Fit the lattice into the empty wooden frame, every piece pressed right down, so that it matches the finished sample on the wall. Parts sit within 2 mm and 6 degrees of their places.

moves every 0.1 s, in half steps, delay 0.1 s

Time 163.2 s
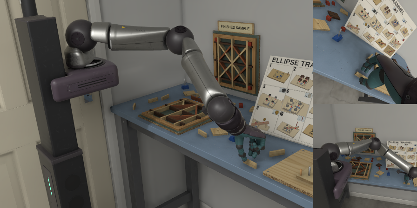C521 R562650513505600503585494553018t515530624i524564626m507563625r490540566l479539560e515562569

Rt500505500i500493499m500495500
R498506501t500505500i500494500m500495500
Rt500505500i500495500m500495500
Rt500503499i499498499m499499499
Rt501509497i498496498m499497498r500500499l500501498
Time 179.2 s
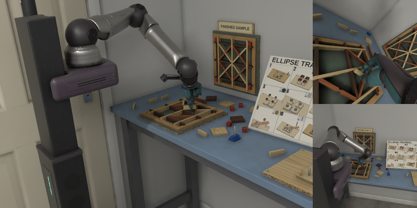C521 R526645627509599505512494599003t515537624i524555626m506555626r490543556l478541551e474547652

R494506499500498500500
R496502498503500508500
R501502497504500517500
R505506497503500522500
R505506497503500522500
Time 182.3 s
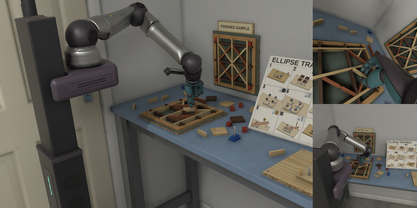C521 R526642624498600497515503599015t515532625i523562626m506562626r490540566l478539559e475546652

R500520493
R499522496
R501522497m500501500
R501526497
R499530496i501502500
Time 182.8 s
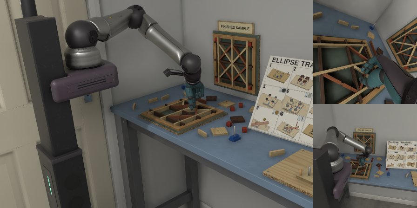C521 R527645623499600492516508598013t515532625i523560625m506559624r490540566l479539560e473549653

Rm500504502
Ri501503501
Ri501504502m500503502
R497512495i501505502
Rm500504502
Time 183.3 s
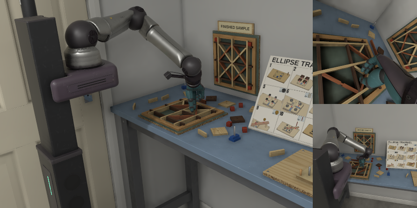C521 R527647623499600493516507598013t515532625i523559625m506561625r490540566l479539560e474550652

Ri501506502
R497504495
R497486495i501507502
R498468489498504501500t500498500i501510502m501507502
R500448478501512502500m501506501
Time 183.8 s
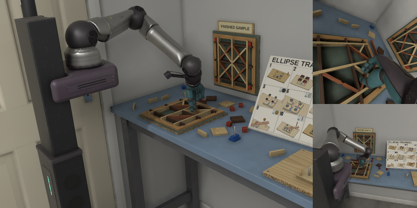C521 R527647623499600492516508598017t515532625i524564626m506564626r490540566l479539560e474550652

R504442459504522502500t500498500i500500499m500501499e514468488
R507454438507534503500i500496499m500497499
R510472421508540504500
R511486414508544504500
R509494412511544505500
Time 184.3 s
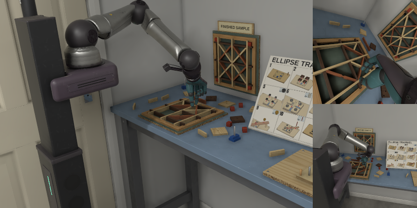C521 R528638613496600496535505593020t515530625i524565626m507565626r490540566l479539560e477543650

R509498412509544503500e555502457
R509498412509544503500e554506455
R509500412508544502500
R509500412508546502500
R508500414510544501500
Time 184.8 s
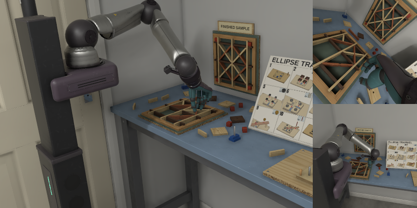C521 R530637595493600505563500578020t515530625i524565626m507564626r490540566l479539560e489543640

R509500415510544501500
R508502414509544499500e546506443
R508508418509542499500e543508445
R505516427508538497500e538514449
R504526445506530498500e530516459
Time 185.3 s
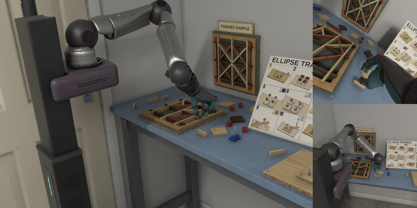C521 R532638578496599513584496554020t515530625i524565626m507564626r490540566l479539560e499543628

R503534465503520498500e520524472
R500536481502512499500e512526482
R498532494e506522494
R497520499
R498510501
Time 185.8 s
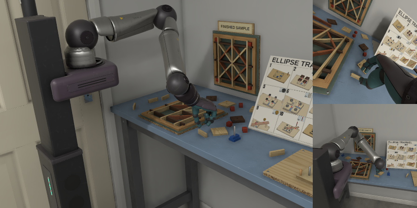C521 R533645573499599516590494544020t515530625i524565626m507564626r490540566l479539560e504548622

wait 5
R497500499
hold
hold
R496508498
R494516499500498500500
R494526499
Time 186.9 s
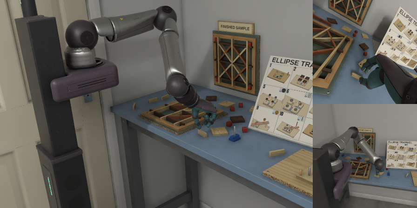C521 R533646573499599516590494544020t515530625i524565626m507564626r490540566l479539560e504549622

R496532498t500505500i499494500m500494500
R497530499
R497526499t500505500i500493500m500493500
Rt500505499i500493499m500493499
Rt500505500i500494500m500493500
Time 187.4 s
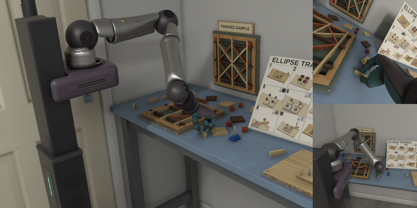C521 R532652573499599516589494544009t515534625i524559626m507558626r490540566l479539560e505553620

R499502498t500501500i500494500m499496500
Rt500506498i499498499m499497498l500500499
Rt501512495i498495497m499495496r500500497l500500498
Rt502518493i498494496m499493495l501500497
Rt502516494r500500497
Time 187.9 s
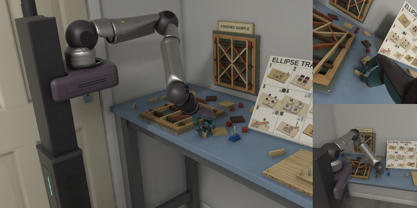C521 R532653573499599516589494544004t515536624i524555626m506555626r490540565l479539559e505553620

R497496499i499492497r500500497l501501497
R498482497r500500497
R498464497r500500497l500500498
R490440499500504500500r500500497l500500498e489460517
R480426506500510500500e479448530
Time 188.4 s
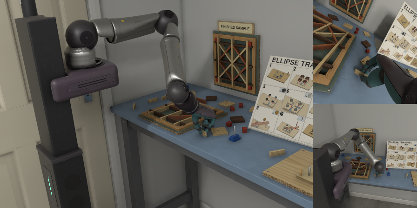C521 R532651573499599516589494544003t515537624i524555625m506555625r491540561l479539555e505552620

R455430522500522500500t501515495r500501498l500501498e464442547
R434446538500532500500e451436561
R417466552500540500500e440440568
R410482559500544500500i498492497r499501499l500501499e430446572
R411492565500544500500e421448573
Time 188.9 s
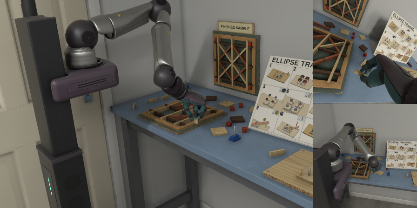C521 R524638578502599516595494529003t515537624i524555625m506555625r491541558l479540552e498540630

R419498573500544500500e407446578
R437498587500542500500r500501499l500501499e387434579
R457500602501540502500e367424575
R487500614501532502500
R509502619501526502500i498491497r500501499
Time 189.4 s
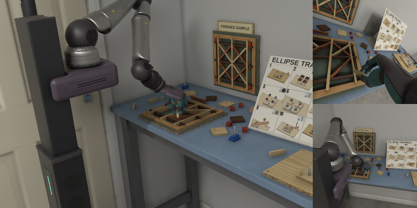C521 R509637594507599515600493499003t515537624i524555625m506555625r490542557l478542551e478528646

R524508609500518500500
R528514594500514500500
R524524566500510500500
R516532539
R508532519
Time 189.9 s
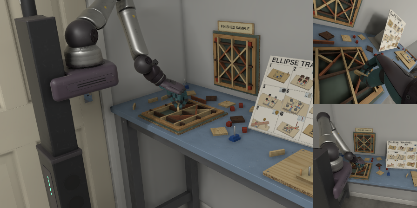C521 R513640616508599514599494484003t515537624i524555626m506555625r490543556l478542551e458518653

R503524505
R501514502
R501506497
hold
hold
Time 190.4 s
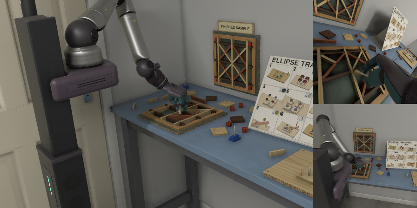C521 R514645619508599514598494483003t515537624i524555626m506555625r490543556l478542551e458523655

hold
hold
hold
R501498494
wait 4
R502502499489498502500
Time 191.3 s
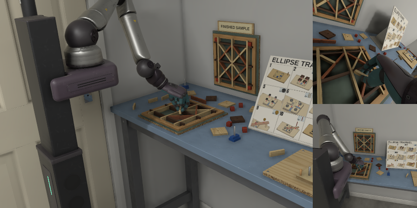C521 R514645618508599514598494483003t515537624i524555626m506555625r490543556l478542551e459523654

R506506498481494503500
R507506500481494503500
R504504499
R501506497
R499510498
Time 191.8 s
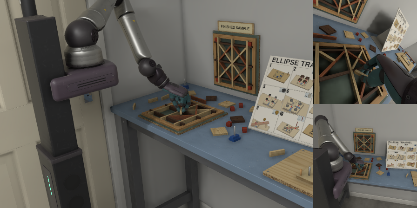C521 R515646618507600505599494487003t515537624i524555626m506555625r490543556l478542551e455523656

R500510500
R501506504
R499502503509500499500e509506499
R499504498518500498500i498490496m500493497
R499506491524500496500
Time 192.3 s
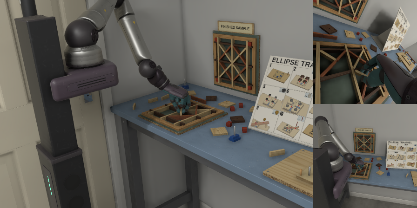C521 R515647619507600506599494486003t514537624i524554625m506555625r490543556l478542551e455525657

R501508490524500496500
R499506491
hold
Ri497491496m500494498
hold
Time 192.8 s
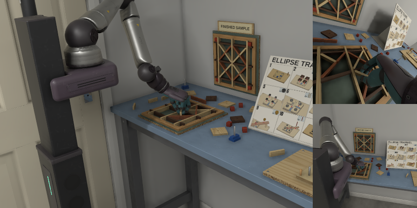C521 R515648618509598518599494486003t515536624i524554625m506554625r490543556l478542551e462527654

hold
R501500497
Rt501512496i499493497m500495498
R499498498t500504499i500498499m500498499
Rt500499500i500501500m500501500
Rt500497500i500503500m500503500
Rt500495500i500505500m500505500
hold
